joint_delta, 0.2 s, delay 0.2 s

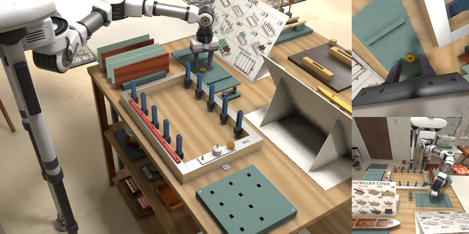R joints -38 94 98 77 84 83 68, 847 4 47, 0 1 -100, -96 27 1, 48. Torso joints 609. Base. Camera 12 -1184 992, 38 65 -65, 86 -51 0

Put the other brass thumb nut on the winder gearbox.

R503487510496510487500492 B500500500
